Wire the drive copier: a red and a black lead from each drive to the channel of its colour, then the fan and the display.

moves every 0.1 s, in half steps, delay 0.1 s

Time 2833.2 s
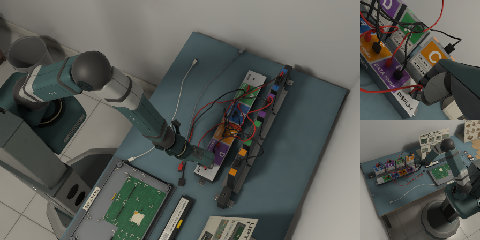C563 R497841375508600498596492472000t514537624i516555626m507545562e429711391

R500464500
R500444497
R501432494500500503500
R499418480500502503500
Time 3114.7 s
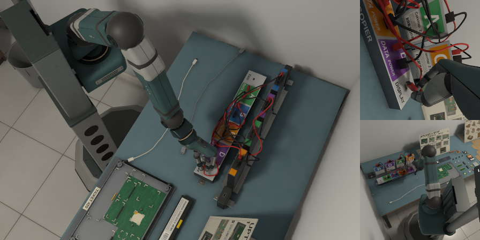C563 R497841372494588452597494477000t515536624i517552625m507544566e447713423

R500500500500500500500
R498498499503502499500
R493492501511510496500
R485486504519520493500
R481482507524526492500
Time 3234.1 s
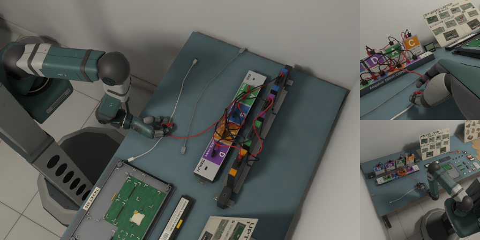C563 R462851420584539538543495410006t515532625i516562626m507544575e432751419

Rt500506500i501494500
Rt500505500i501494500
Rt500502500
Rt500507498i501492498m500500499
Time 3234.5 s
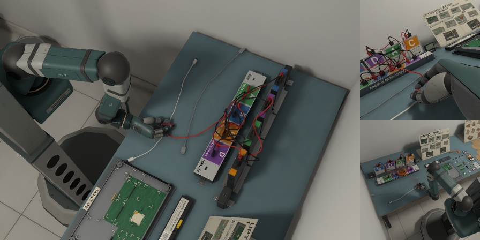C563 R462851420584539538543495410000t516536625i516557627m507544575e432751419

Rt500513496i502487496m500500497
Rt501516495i503484494
Rm500500497
R500500500m500500497
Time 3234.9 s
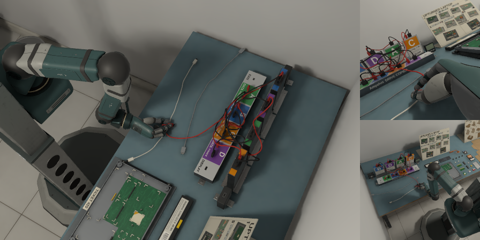C563 R462851420584539538543495410000t515537625i517555626m507544572e432751419

Rm500500497
Rt502511497i500489496m500500497
Rt501503499i499498499m500500497
Rt502504499m500500497
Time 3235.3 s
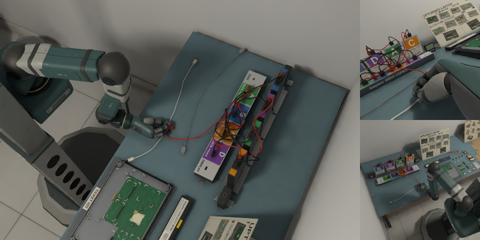C563 R462851420584539538543495410000t514542624i518549625m507544568e432751419

Rt502506498i500495498m500500497
Rt503507498i501493498m500500497
Rt503509497i501492497
Rt503510497i502491497m500501498
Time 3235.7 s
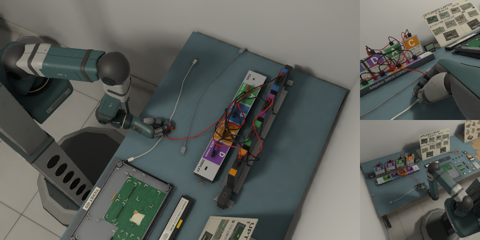C563 R462851420584539538543495410000t513541624i517551625m507544565e432751419

Rt503511496i502489496
Rt502504499i500497499m500501498
Rt502502499i500498499m500500501
Rm500499503
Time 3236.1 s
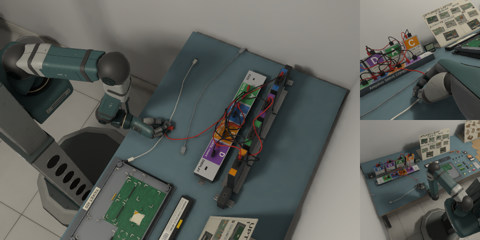C563 R462851420584539538543495410000t513541624i517551625m507545563e432751419

Rm500499504
Ri500498499
Rt502502499i500499500m500500502
Rt502497500i500504501m500500503
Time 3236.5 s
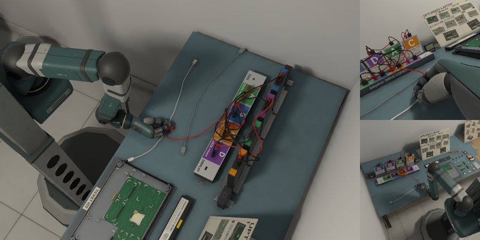C563 R462851420584539538543495410000t513540624i517551625m507544567e432751419

Rt502490500i499512501m500500506
Rt501487500i498515500m499500506
Rm499500505
Ri499508499
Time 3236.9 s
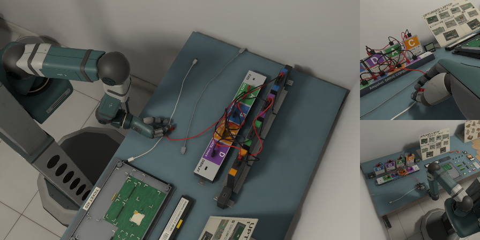C563 R462851420584539538543495410007t515531624i516562626m506544573e432751419

Ri499505500m500500501
Ri499503500
Ri499500500
Rt501500501
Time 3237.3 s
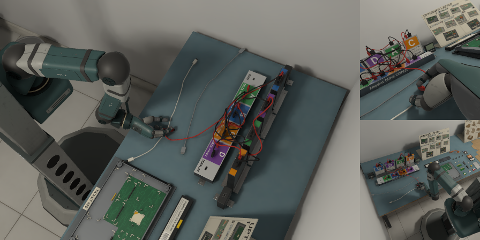C563 R462851420584539538543495410014t515527624i515568625m506544574e432751419

hold
Ri500499500
hold
Ri500499500
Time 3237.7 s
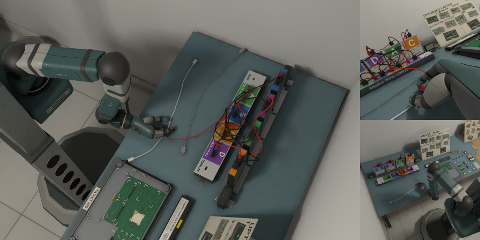C563 R462851420584539538543495410013t515527625i515567625m506544574e432751419

hold
hold
hold
R500502500499500499500
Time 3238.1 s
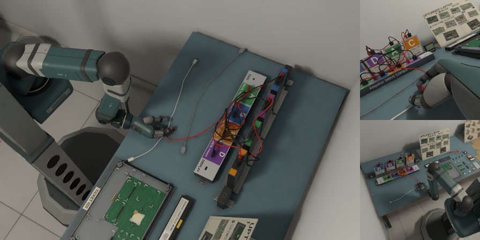C563 R462851420584539538543495410013t515527625i515566625m506544574e432751419

R499504501496498496500
R499506501494498497500
R500506503494498497500
R500506503494498497500
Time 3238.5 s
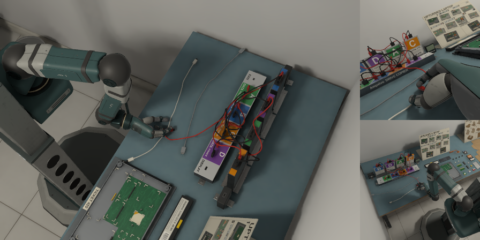C563 R462852421584539537543491410012t515527625i515566625m506544574e432753419

R497508503
R499506501499500499500i499501501
hold
hold
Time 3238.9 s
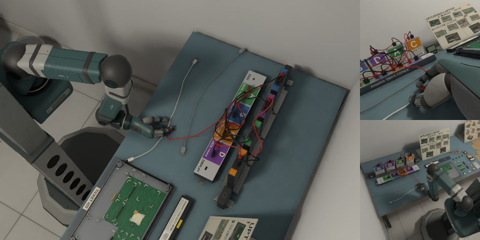C563 R461852421585538537544488411012t515527625i516564625m506544574e433755419

Ri499504501
Ri498504500
hold
Ri498504500
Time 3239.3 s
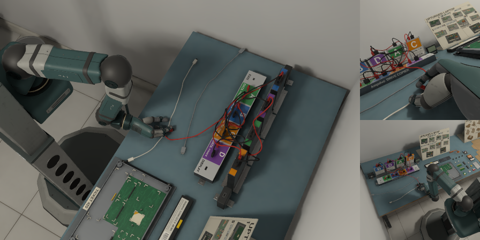C563 R461852421585538537544488411012t515527625i516564625m506544574e433755419

Ri498505501
hold
Ri498505501
Ri498505500
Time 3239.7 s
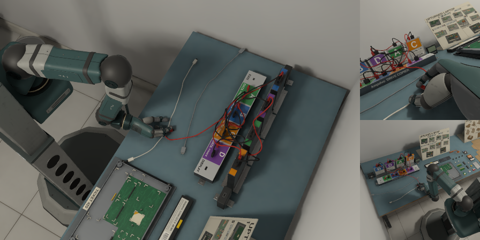C563 R461852421585538537544488411012t515527625i515565626m506544574e433755419

hold
R498504496500502503500
R495502490502502504500i498505501
R495502487503504506500i498506501
